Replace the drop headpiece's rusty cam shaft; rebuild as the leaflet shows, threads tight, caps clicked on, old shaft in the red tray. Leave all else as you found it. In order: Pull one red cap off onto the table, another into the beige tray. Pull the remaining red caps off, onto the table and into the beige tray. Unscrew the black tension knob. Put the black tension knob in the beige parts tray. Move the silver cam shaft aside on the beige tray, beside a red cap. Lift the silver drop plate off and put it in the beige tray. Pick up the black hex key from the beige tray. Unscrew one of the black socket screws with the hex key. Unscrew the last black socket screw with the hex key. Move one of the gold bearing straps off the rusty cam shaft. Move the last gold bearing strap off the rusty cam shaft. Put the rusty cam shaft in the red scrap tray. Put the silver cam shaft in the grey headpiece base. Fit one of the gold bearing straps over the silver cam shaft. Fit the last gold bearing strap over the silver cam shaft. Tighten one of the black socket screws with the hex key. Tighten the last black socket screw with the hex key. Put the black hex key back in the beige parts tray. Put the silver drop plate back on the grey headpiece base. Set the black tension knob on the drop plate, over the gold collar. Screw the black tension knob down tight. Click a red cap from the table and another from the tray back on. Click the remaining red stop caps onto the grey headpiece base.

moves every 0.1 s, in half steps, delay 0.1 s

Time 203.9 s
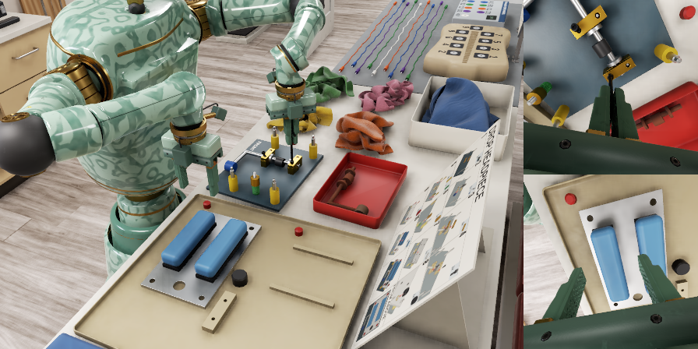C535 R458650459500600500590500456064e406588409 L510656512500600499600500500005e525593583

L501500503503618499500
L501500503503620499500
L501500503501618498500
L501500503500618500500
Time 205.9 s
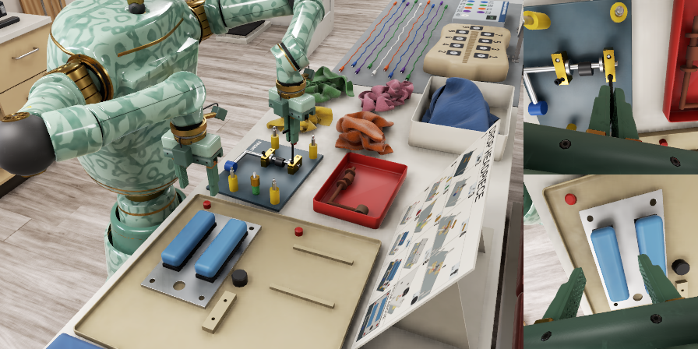C535 R459650459500600500590500456064e406588409 L511655512501600500582499443005e524589583

L497498501498380499500
L496498500500380500500
L497500501501380498500
L497500501501382498500
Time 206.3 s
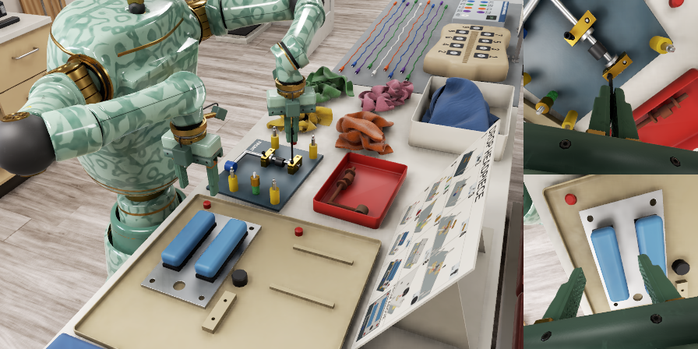C535 R459650459500600500590500456064e406588409 L511655513500600500596500527005e525593583

L497498501499382497500
L498500499499380497500
L498500499500380500500
L498498499500380500500
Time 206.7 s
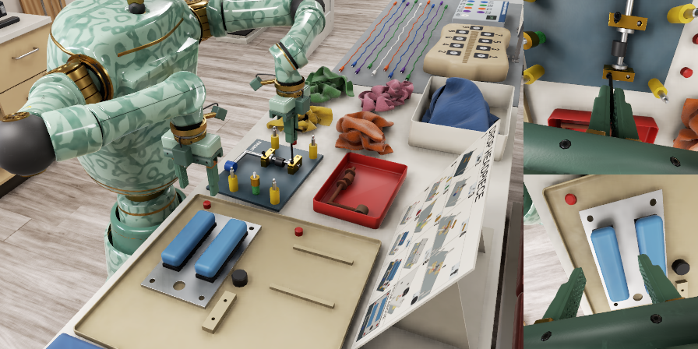C535 R459650459500600500590500456064e406588409 L510655512501600500540500592005e526598583

L498500499501382498500e501534498
L498500499501380498500
L499500497499380497500
L499498497498380499500
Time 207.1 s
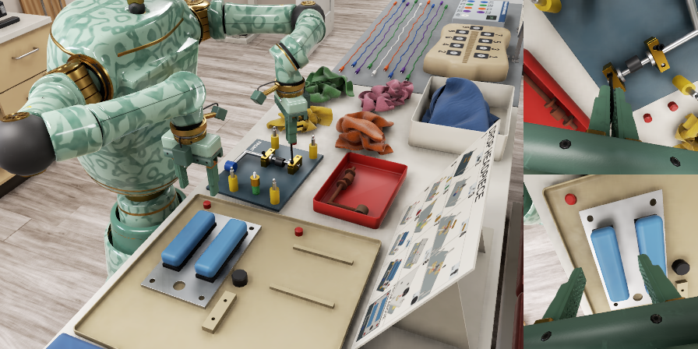C535 R459650459500600500590500456064e406588409 L510655512501600500454501589005e526605583

L498498499500380500500
L500500500500380500500
L500500500501390498500
L500500500500430500500
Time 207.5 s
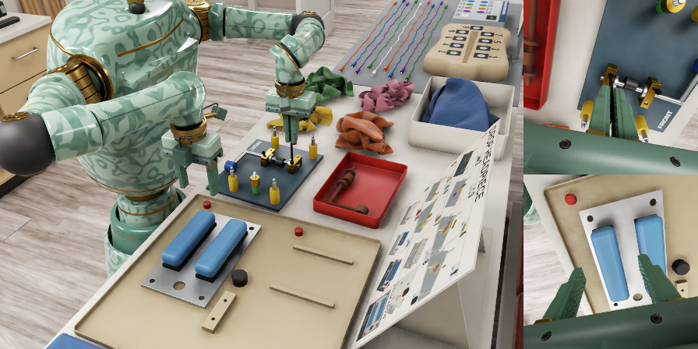C535 R459650459500600500590500456064e406588409 L510655512501600500403501523005e525611582

L500500500500474500500
L499502502
L499502502
L499504502
